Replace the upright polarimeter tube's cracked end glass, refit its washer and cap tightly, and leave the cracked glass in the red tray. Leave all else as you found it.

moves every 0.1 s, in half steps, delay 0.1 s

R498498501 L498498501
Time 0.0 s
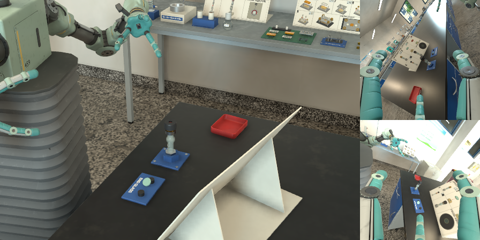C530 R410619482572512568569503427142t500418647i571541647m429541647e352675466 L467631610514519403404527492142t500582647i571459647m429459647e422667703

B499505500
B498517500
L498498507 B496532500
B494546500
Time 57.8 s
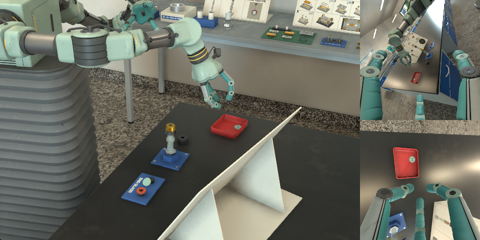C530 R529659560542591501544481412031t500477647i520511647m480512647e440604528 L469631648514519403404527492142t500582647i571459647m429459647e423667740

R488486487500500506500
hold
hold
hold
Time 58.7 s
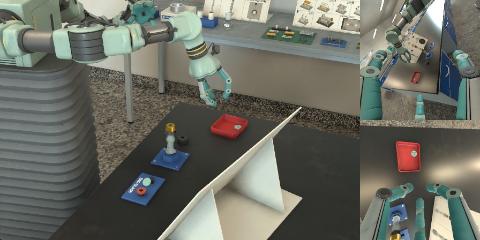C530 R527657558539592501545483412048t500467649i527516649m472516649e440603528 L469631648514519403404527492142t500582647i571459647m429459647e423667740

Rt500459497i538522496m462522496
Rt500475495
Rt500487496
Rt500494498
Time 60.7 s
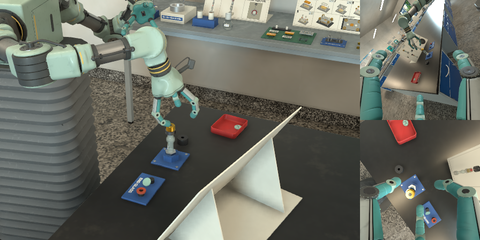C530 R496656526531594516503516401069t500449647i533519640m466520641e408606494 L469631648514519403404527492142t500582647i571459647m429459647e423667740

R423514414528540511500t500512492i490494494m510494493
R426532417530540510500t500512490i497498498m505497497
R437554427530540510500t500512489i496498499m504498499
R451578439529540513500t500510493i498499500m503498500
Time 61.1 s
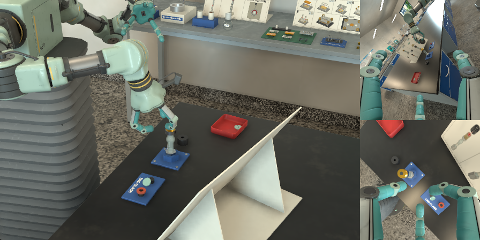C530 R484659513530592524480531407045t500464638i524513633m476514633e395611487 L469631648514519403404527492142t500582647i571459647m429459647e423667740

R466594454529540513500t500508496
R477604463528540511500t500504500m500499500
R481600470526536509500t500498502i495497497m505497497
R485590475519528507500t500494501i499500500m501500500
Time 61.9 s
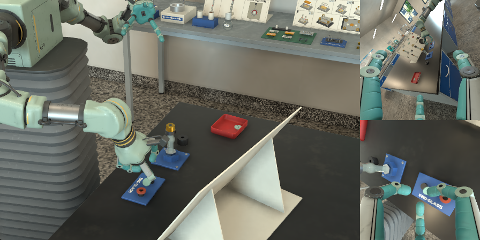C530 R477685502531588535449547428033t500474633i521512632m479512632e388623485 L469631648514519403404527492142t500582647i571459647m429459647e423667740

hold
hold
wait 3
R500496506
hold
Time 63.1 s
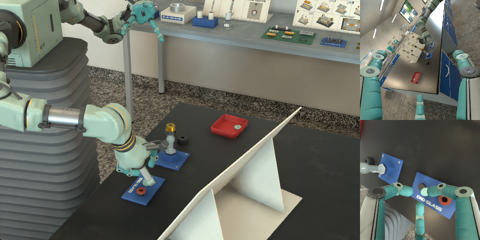C530 R477687502531588535449547428033t500476633i521512632m479512632e388624485 L469631648514519403404527492142t500582647i571459647m429459647e423667740

R498524499494498495500
R498526499494500495500
R498524499
R498520499t500504500i497498500m504498500
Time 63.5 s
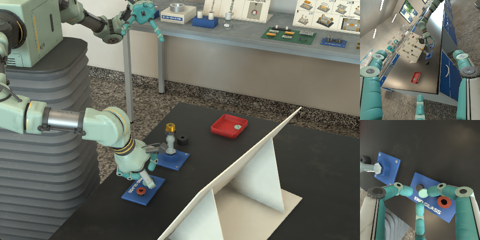C530 R477691502533588533450546427033t500476633i521512632m479512632e388625485 L469631648514519403404527492142t500582647i571459647m429459647e423667740

R498514499t500505500i496497500
R498510501m504498500
Rt500504500i496497500m504498500
Rt500503500i496498500m504498500
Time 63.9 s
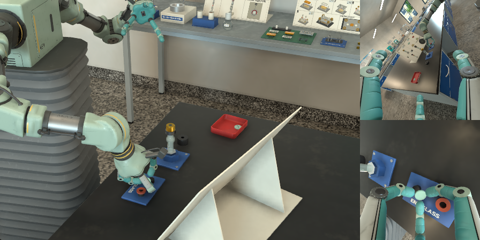C530 R477694501534588533450546427024t500480633i517510632m482510632e388626485 L469631648514519403404527492142t500582647i571459647m429459647e423667740

Rt500503500i496498500m504498500
Rt500504500i496498500m504498500
Rt500499499i499500499m501500499
Rt500501498i496498497m504498497
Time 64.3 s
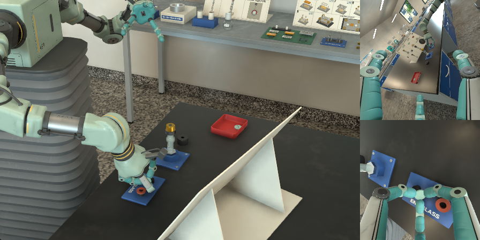C530 R477694501534588533450546427018t500483633i515508633m485509633e388626485 L469631648514519403404527492142t500582647i571459647m429459647e423667740

R499490502t500502498i495497496m505497496
R498474501
R498458501498492499500
R498444501493480498500
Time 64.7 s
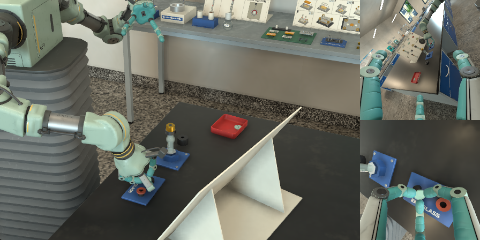C530 R477691501534588533450546426019t500482632i515508633m485508632e388625485 L469631648514519403404527492142t500582647i571459647m429459647e423667740

R499440504487466500500
R502438506485456500500
R505440511484452501500
R506442515484450501500
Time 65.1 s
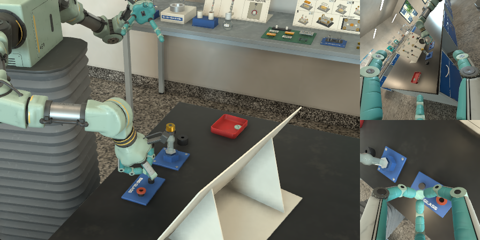C530 R477682502527590533467541415019t500482632i515508633m485508632e391621486 L469631648514519403404527492142t500582647i571459647m429459647e423667740

R507442519483450499500
R509444522483450499500
R512446526483450499500
R512448526482450501500
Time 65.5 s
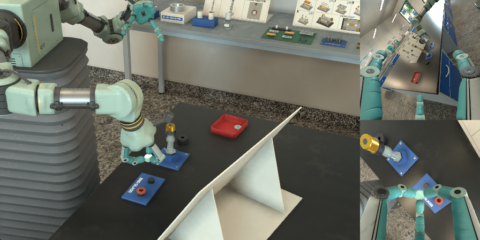C530 R479674505519593531493533406019t500482632i515508633m485508632e396616488 L469631648514519403404527492142t500582647i571459647m429459647e423667740

R512448528482450501500
R512446528484450501500
R513448530483450499500
R513450532483450499500
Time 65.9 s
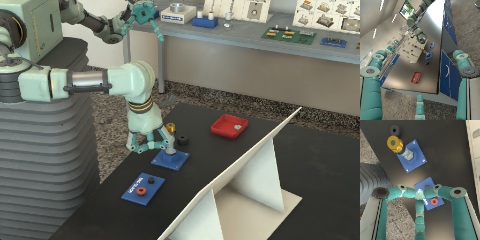C530 R481666509511596526519523405019t500482632i515508633m485508632e403610491 L469631648514519403404527492142t500582647i571459647m429459647e423667740

R514454535483450499500
R516458539484450501500
R519464543484450501500
R522470546484450501500
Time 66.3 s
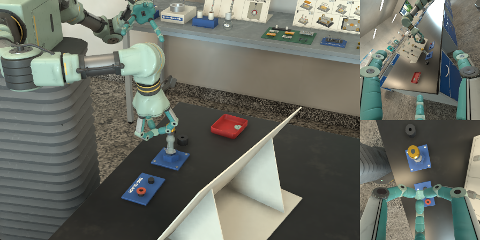C530 R483660514505598519545515412019t500482632i515508633m485508632e410605496 L469631648514519403404527492142t500582647i571459647m429459647e423667740

R522476548483450499500
R521482550481450499500
R521490552483450499500
R521494552483450499500
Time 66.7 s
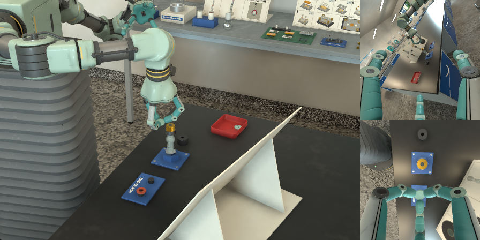C530 R487657522501599510568507427019t500482632i515508633m485508632e417600501 L469631648514519403404527492142t500582647i571459647m429459647e423667740

R523500552484452501500
R524502553484454501500
R520504548487464500500
R518502541
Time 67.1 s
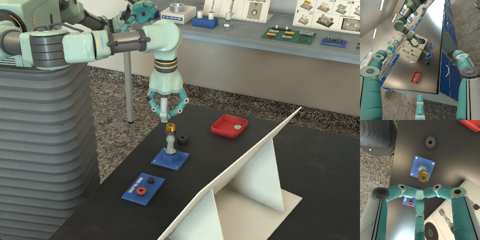C530 R491657530500600502584501446019t500482632i515508633m485508632e423598508 L469631648514519403404527492142t500582647i571459647m429459647e423667740

R510500528498490499500
hold
hold
hold
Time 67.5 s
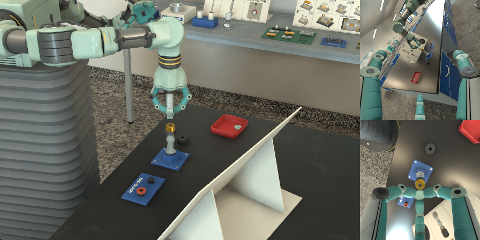C530 R492658533500600500586500450019t500482632i515508633m485508632e425597510 L469631648514519403404527492142t500582647i571459647m429459647e423667740

R498498501
hold
hold
hold
R498498499
R497498497
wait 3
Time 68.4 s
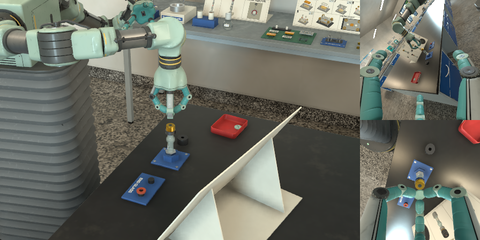C530 R493658533500600500586500450019t500482632i515508633m485508632e425598510 L469631648514519403404527492142t500582647i571459647m429459647e423667740

hold
R496508501
R496518501
R496528501
R496530501
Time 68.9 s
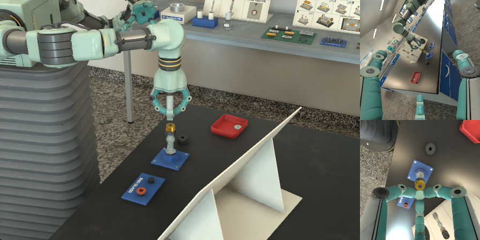C530 R492660533500600500586500450019t500482632i515508633m485508632e425599509 L469631648514519403404527492142t500582647i571459647m429459647e423667740

R498528501
R498526501
R498522501
R496516501
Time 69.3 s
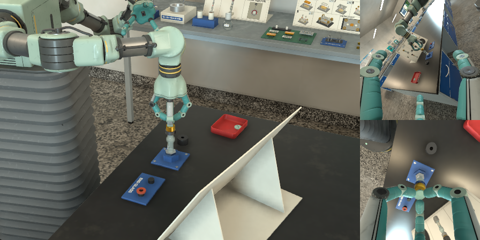C530 R492665533500600500586500450019t500482632i515508633m485508632e426602509 L469631648514519403404527492142t500582647i571459647m429459647e423667740

R498510501
R496506501t500502500i496498498m504498498
Rt500501500i499499499m501499499
Rt500499500i501500500m499500500
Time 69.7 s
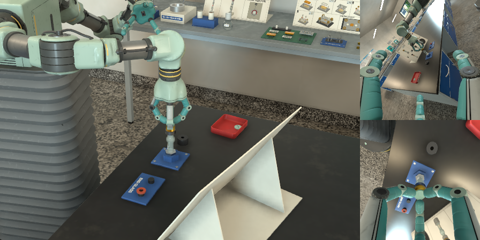C530 R492667533500600500586500450018t500482633i515508633m485508632e426603509 L469631648514519403404527492142t500582647i571459647m429459647e423667740

Rt500498499i502501500m498501500
Rt500496499i504502500m496502500
Rt500492500i508505500m493504500
Rm494504500
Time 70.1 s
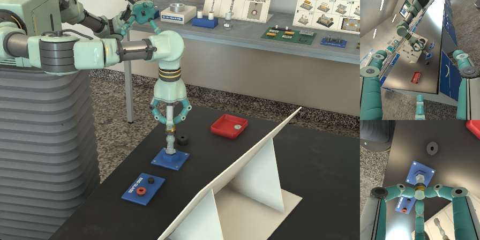C530 R492667533500600500586500450026t500478632i518510632m482510632e426603509 L469631648514519403404527492142t500582647i571459647m429459647e423667740

hold
hold
R498484501i500501500
R497468497t500502500i499500500m501500500
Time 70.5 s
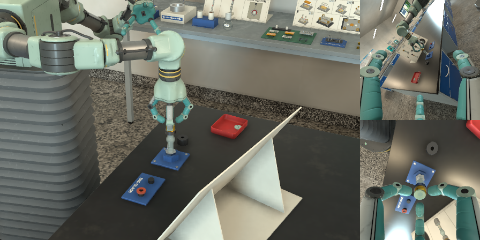C530 R492667533500600500586500450037t500474632i523513633m477513632e426603509 L469631648514519403404527492142t500582647i571459647m429459647e423667740

R490446480500504500500t500502500
R479436456500508500500i499499500
R463450421500514500500
R448476394500516500500
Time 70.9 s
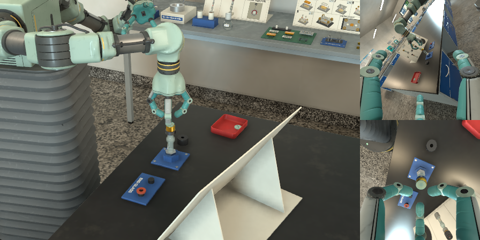C530 R490658528500600500585500447034t500475632i522513632m478513632e422598507 L469631648514519403404527492142t500582647i571459647m429459647e423667740

R442516379498518501500
R445546381500520500500
R447576390500520500500
R453594401500520500500
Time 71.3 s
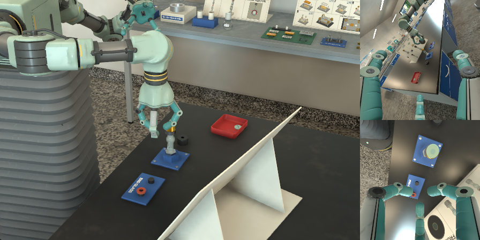C530 R482663509500600501578500438034t500475632i522512632m478513632e412601498 L469631648514519403404527492142t500582647i571459647m429459647e423667740

R458598412498518501500
R463592423498516501500
R466578435498514499500
R472564448499510498500
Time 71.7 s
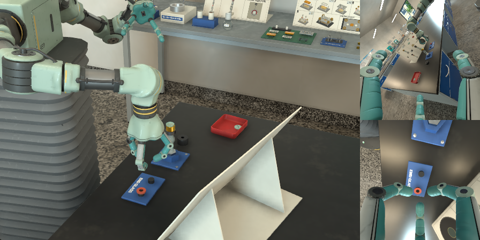C530 R476679496500600500572500431034t500475632i522512632m478513632e406609493 L469631648514519403404527492142t500582647i571459647m429459647e423667740

R478548461
R486532475
R492518486
hold
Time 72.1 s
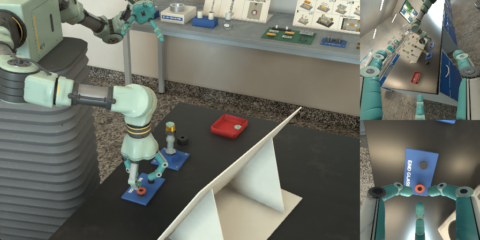C530 R474686490500600500571500429034t500475632i522512632m478513632e404613491 L469631648514519403404527492142t500582647i571459647m429459647e423667740

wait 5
R497496503
hold
hold
R499496502
hold
hold
R498506501
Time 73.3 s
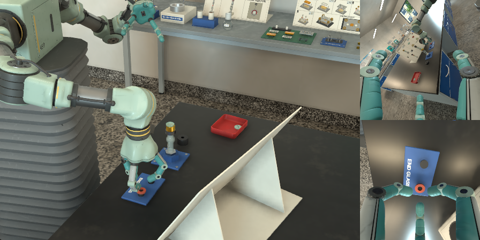C530 R473686490500600500571500429034t500475632i522512632m478513632e404613491 L469631648514519403404527492142t500582647i571459647m429459647e423667740

R498514501
R496524501
R498526501
R498526501
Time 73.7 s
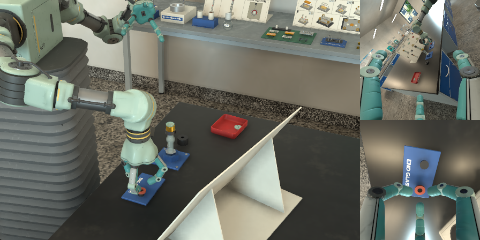C530 R473689490500600500571500429034t500475632i522512632m478513632e404615491 L469631648514519403404527492142t500582647i571459647m429459647e423667740

R498520501t500503500i496498500m503498500
R496514501t500504500m504498500
R498508501t500504500i496498500m504498500
Rt500504500i496498500m504498500
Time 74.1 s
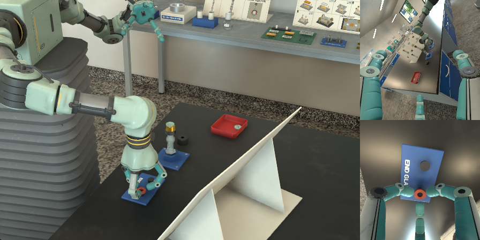C530 R473693490500600500571500429026t500479632i518511632m482511632e404616492 L469631648514519403404527492142t500582647i571459647m429459647e423667740

R498500501500502500500t500503500i496498500m504497500
Rt500503500i496498500m504497500
Rt500503500i496497500m504497500
Rt500499500i499500500m501500500
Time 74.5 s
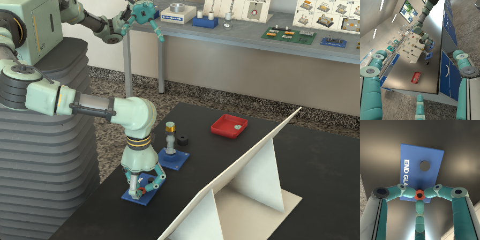C530 R473693490500600500570500429020t500482633i515509633m485509633e404617492 L469631648514519403404527492142t500582647i571459647m429459647e423667740

Rt500501499i497498498m503498498
R497492503t500502497i495497496m505497496
R499478502t500503498m504498497
R499450504500496500500t500504498m505497497
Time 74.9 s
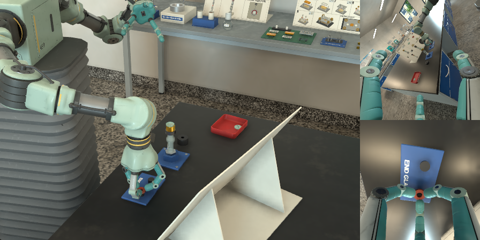C530 R473692490500600500570500429019t500481632i515508632m485508632e404616492 L469631648514519403404527492142t500582647i571459647m429459647e423667740

R503416512500492500500
R511394530500488500500i496498498m504498498
R522386556500484500500t500503498i497498498m503498498
R531388578500480500500
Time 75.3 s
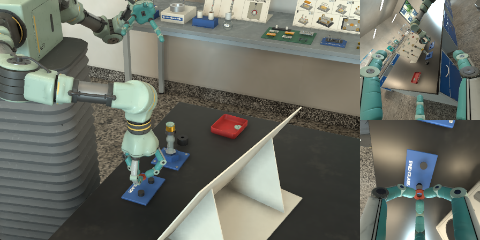C530 R475678494500600500574500432019t500481632i515508633m485508633e405609492 L469631648514519403404527492142t500582647i571459647m429459647e423667740

R539390593498478501500t500503499
R544398602498478501500
R546410609500478500500
R547432613500480500500
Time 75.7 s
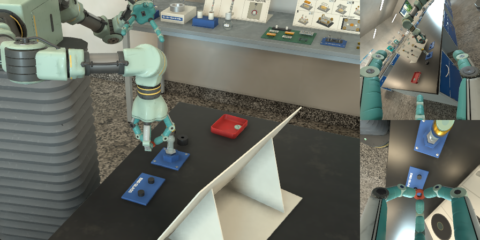C530 R482662509500600500581499442019t500481633i515508633m485508633e412600498 L469631648514519403404527492142t500582647i571459647m429459647e423667740

R548456615500480500500
R546478607501484502500
R539494593501486502500
R529502573
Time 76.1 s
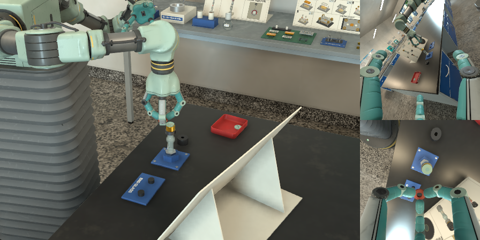C530 R490657526500600500587500450019t500481633i515508633m485508633e422596506 L469631648514519403404527492142t500582647i571459647m429459647e423667740

R519504553502494499500
R511502532501498498500
hold
hold
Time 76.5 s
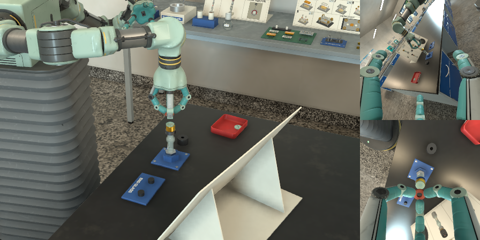C530 R492658533500600500588500452019t500481633i515508633m485508633e425597510 L469631648514519403404527492142t500582647i571459647m429459647e423667740

hold
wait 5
R497506497
R497514497
R497524497
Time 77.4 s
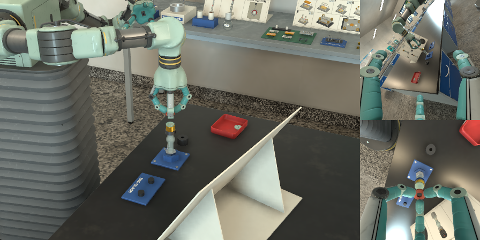C530 R493658533500600500588500452019t500481633i515508633m485508633e425597510 L469631648514519403404527492142t500582647i571459647m429459647e423667740

R498528499
R498526499
R498524499
R498518499
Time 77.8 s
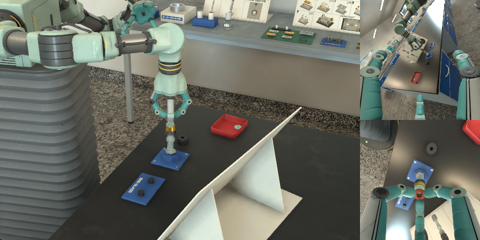C530 R493663533500600500588500452019t500481633i515508633m485508633e426600509 L469631648514519403404527492142t500582647i571459647m429459647e423667740

R498514501
R498510501
R498506501i498499499m502499499
Rt500501500i499499500m501500500
